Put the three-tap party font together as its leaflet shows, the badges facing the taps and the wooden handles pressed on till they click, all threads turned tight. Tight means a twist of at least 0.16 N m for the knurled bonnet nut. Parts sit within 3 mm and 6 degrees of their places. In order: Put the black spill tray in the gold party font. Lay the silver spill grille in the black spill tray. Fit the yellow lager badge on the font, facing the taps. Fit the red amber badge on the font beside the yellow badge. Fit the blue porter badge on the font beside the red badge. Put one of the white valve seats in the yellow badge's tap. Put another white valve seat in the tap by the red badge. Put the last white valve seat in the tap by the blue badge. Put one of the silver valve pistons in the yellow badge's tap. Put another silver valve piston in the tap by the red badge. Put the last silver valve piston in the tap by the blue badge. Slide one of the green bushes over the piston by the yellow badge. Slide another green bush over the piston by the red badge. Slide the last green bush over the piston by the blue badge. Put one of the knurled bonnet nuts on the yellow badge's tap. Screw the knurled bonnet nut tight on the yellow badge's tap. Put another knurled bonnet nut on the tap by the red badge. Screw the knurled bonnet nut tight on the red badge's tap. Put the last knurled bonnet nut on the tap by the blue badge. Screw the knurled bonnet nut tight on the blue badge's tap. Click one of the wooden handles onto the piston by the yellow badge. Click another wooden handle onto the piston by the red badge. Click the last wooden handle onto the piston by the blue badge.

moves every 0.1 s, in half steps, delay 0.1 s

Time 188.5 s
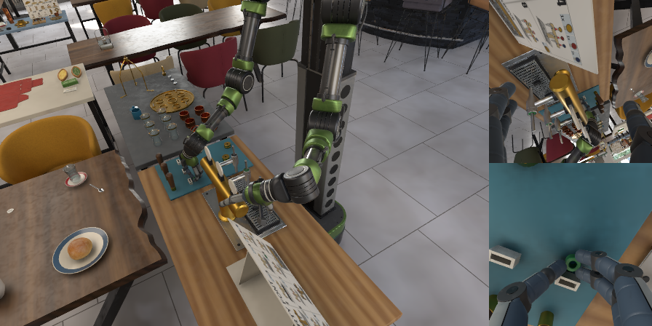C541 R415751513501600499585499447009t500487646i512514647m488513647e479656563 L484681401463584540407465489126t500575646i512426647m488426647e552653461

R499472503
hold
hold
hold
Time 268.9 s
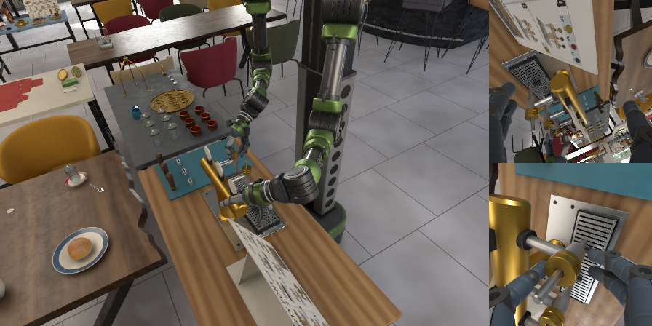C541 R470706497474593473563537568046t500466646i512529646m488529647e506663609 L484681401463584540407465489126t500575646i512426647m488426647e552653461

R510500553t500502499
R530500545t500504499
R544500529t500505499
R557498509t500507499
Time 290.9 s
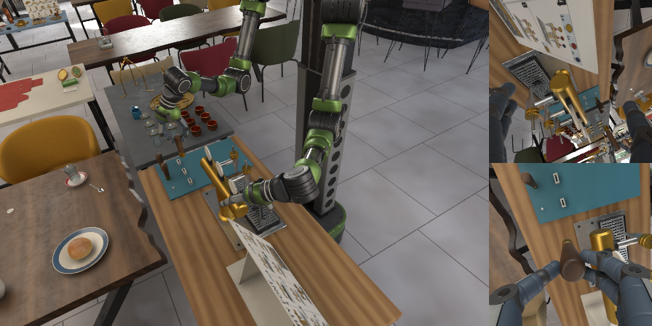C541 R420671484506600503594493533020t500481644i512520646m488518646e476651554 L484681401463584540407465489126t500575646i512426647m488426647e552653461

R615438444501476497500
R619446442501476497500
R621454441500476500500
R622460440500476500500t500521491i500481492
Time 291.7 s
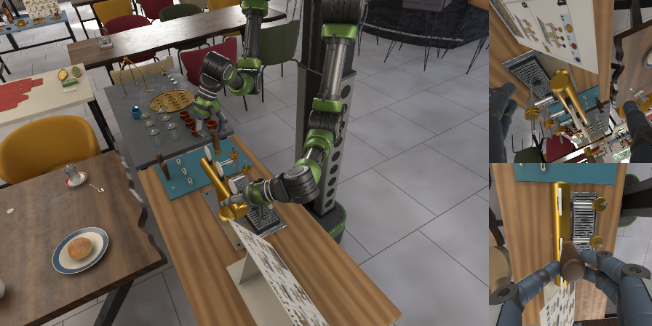C541 R458657464506600505582492556020t500481644i512519646m488518646e489647541 L484681401463584540407465489126t500575646i512426647m488426647e552653461

R629504439499476498500
R627516440499478498500
R620536444499478498500
R609554450499480498500
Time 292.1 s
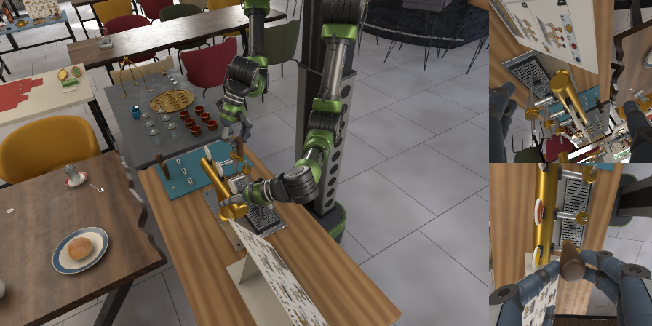C541 R482658452506600507573491568020t500481644i512519646m488518646e497645535 L484681401463584540407465489126t500575646i512426647m488426647e552653461

R581564465500486500500
R550562478
R523544492
hold
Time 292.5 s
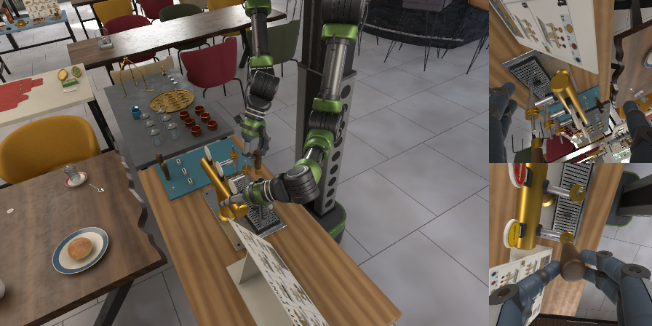C541 R495668446505600508567491573020t500481644i512519646m488518646e504644534 L484681401463584540407465489126t500575646i512426647m488426647e552653462

hold
R502500504
hold
hold
hold
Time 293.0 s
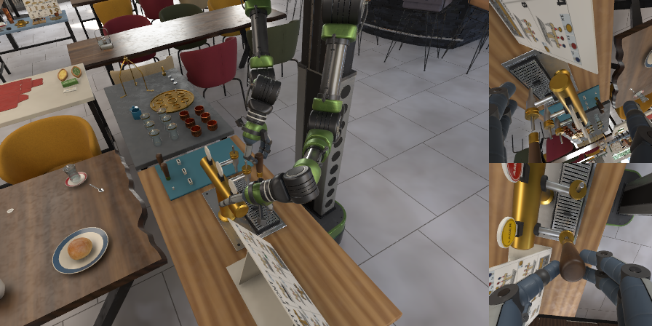C541 R495670445505600507567491573020t500481644i512519646m488518646e504645535 L484681402463584540407465489126t500575646i512426647m488426647e552653462

hold
R500496504
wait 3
R500500504499500498500
R500504504
R499508503
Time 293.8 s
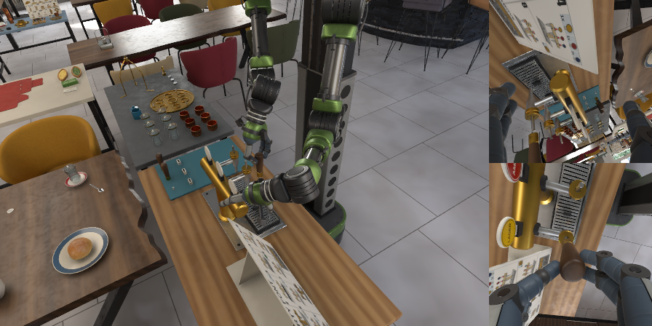C541 R495670445506600507567491573020t500481644i512519646m488518646e504645535 L484681401463584540407465489126t500575646i512426647m488426647e552653462

R499510503497500499500
R499512503
R500514504
R500516504500500500500
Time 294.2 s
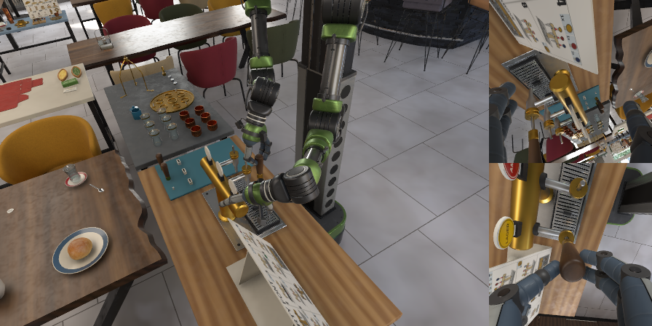C541 R495672445506600506567491574020t500481644i512519646m488518646e504645536 L484681401463584540407465489126t500575646i512426647m488426647e552653462

R500520504
R502518504
R501516502
hold
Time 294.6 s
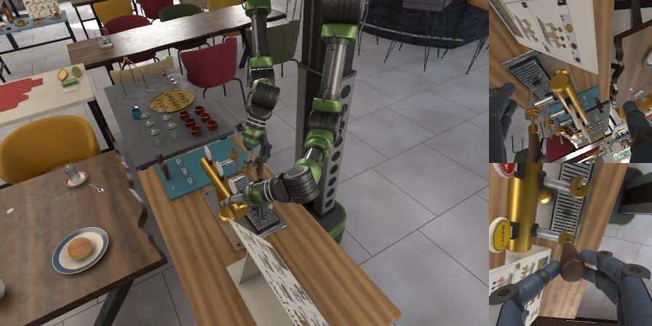C541 R495675446507600506567491574020t500481644i512519646m488518646e504646537 L484681401463584540407465489126t500575646i512426647m488426647e552653462

Rt500520492m500481492
hold
R500498504
hold
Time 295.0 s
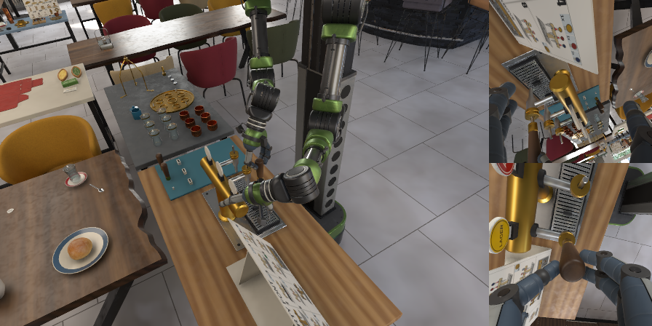C541 R495676445506600506567491574020t500481644i512519646m488518646e504646537 L484681401463584540407465489126t500575646i512426647m488426647e552653462

hold
R502502504
R502508504
R502512504
R500514504
R500518504
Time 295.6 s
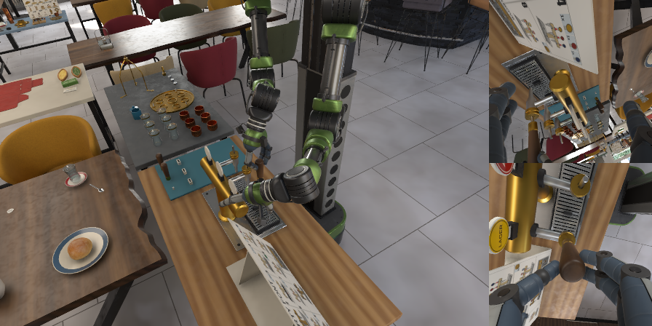C541 R495677445506600506567491574020t500481644i512519646m488518646e504646538 L484681402463584540407465489126t500575646i512426647m488426647e552653462

R500522504
hold
hold
Rt500522490i500483494m500482493
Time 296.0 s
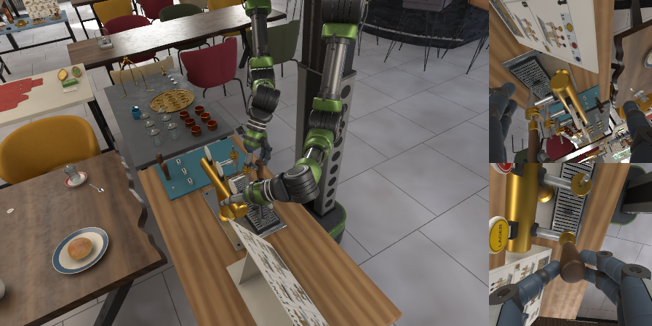C541 R495677445506600505567492574020t500481644i512519645m488517646e504646538 L484681402463584540407465489126t500575646i512426647m488426647e552653461

hold
hold
R499508507
R499498507
R500494504
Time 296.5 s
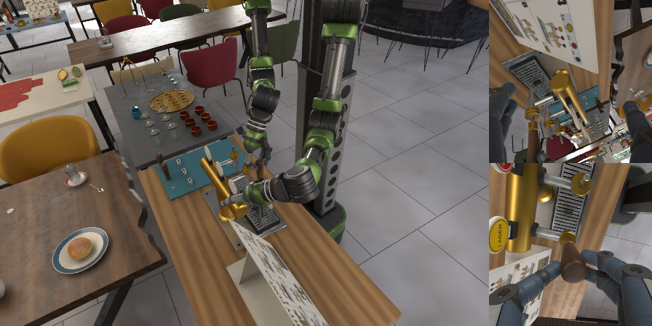C541 R495678445506600506567492574020t500482643i512520645m488519646e504646538 L484681402463584540407465489126t500575646i512426647m488426647e552653461

R500492504
hold
hold
hold
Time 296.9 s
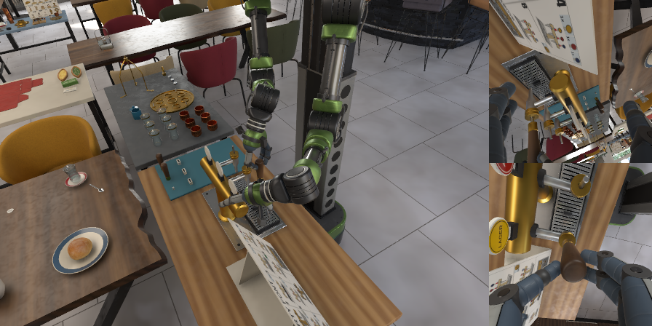C541 R495677445507600506567491574020t500482644i512520646m488519646e504647538 L484681401463584540407465489126t500575646i512426647m488426647e552654461

hold
hold
R500498504
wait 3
Rt500518493i500484495m500484495
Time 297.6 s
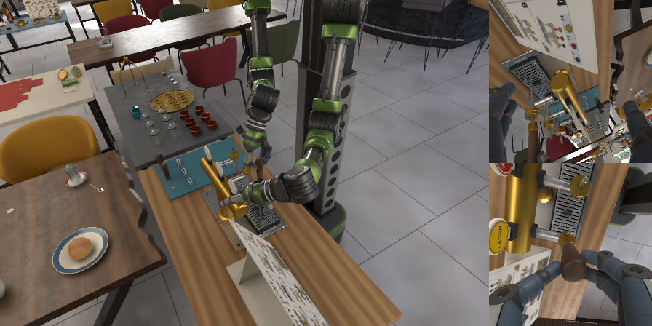C541 R495677446506600506567491574020t500482644i512520646m488519646e504647538 L484681401463584540407465489126t500575646i512426647m488426647e552653462

R501498502t500508497i500493498m500493498
Rt500499500i500501500m500501500
Rt500498500i500502500m500502500
Rt500497500i500503500m500503500
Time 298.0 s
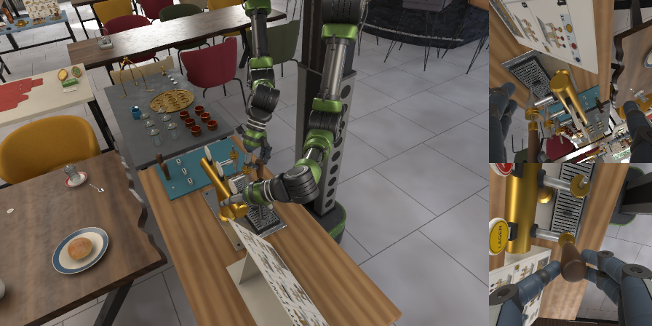C541 R495677446506600506567491574023t500480644i512522646m488520646e504647538 L484681401463584540407465489126t500575646i512426647m488426647e552653462

Rt500497500i500503500m500503500
Rt500497500i500503500m500503500
Rt500497500m500504500
Rt500496501
Ri500501500
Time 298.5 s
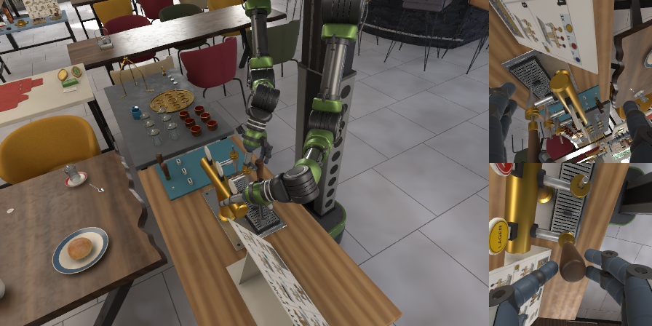C541 R495677446507600506567491574032t500476644i512526646m488525647e504647538 L484681401463584540407465489126t500575646i512426647m488426647e552653462

R500496504t500497501i500501500
R502478504m500501500
R499454503
R479436516500506500500
R450432533500514500500
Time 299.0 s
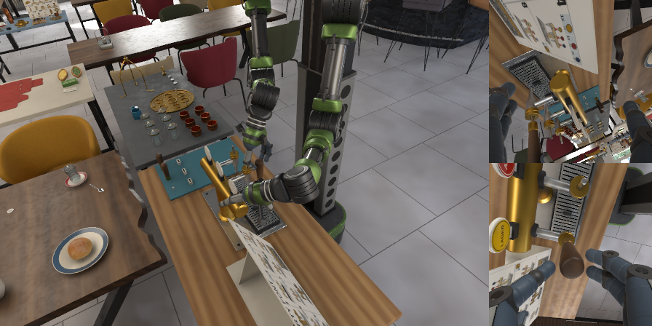C541 R495674446506600506567491574036t500473645i512527646m488526647e504646537 L484681401463584540407465489126t500575646i512426647m488426647e552653461

R420448553500520500500
R399472566500524500500
R388494575500524500500
R384506576500526500500
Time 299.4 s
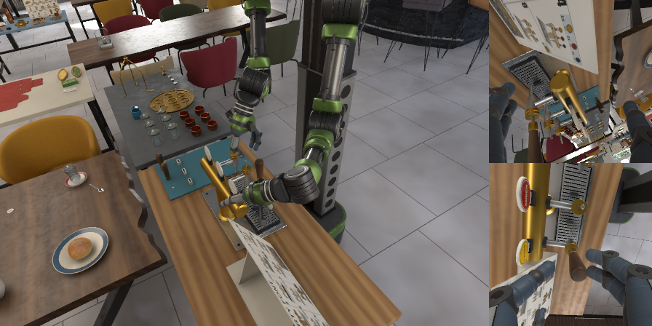C541 R484665452507600505574491567037t500473645i512527646m488527647e499647539 L484681401463584540407465489126t500575646i512426647m488426647e552653461

R385516578501526502500
R387522577501526502500t500499500
R386526575501524502500
R386530575501524502500
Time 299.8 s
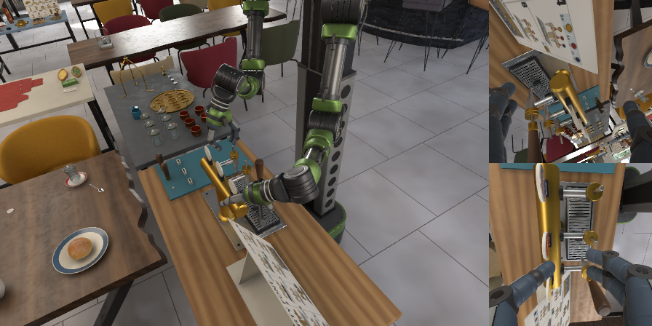C541 R464667465508600504583491555037t500473645i512527646m488527647e493651546 L484681402463584540407465489126t500575646i512426647m488426647e552653461

R386532575501526502500
R388534575501526502500
R388538575501526502500
R390540574501526502500
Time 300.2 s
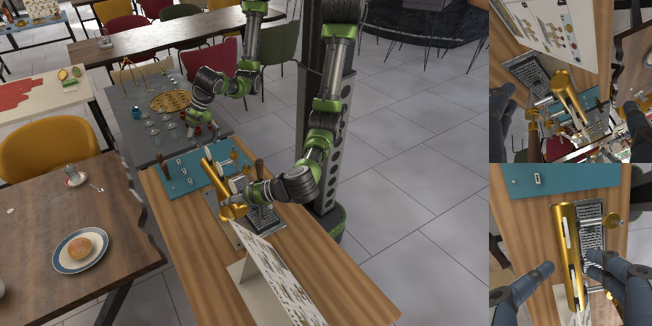C541 R445673477508600503590491542037t500472645i512527646m488527647e487654554 L484681402463584540407465489126t500575646i512426647m488426647e552653461

R390544574501526502500
R391548573498524501500
R393550572498524501500
R393554572499526503500
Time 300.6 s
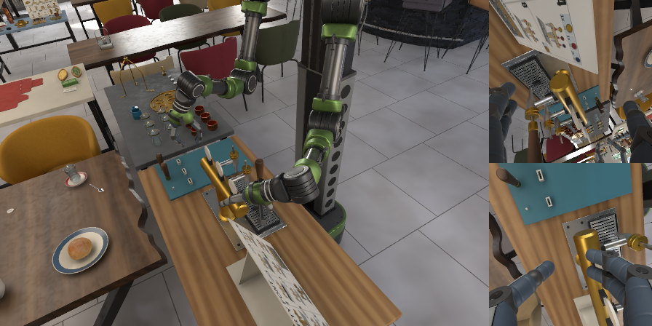C541 R426680489508600502596491528037t500472645i512527646m488527647e482656560 L484681401463584540407465489126t500575646i512426647m488426647e552653461

R395556571501526502500
R397562570501526502500
R400566568499526503500
R402572567499526503500
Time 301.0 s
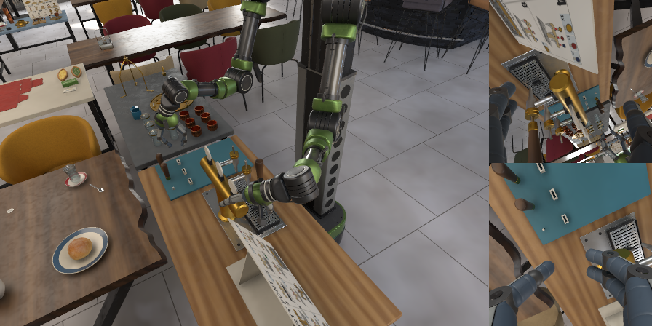C541 R408690500509600501599491513037t500472645i512527646m488527647e477656564 L484681402463584540407465489126t500575646i512426647m488426647e552653461

R406578563499526503500
R412586560501524502500
R422596554501524502500
R432604547499522503500
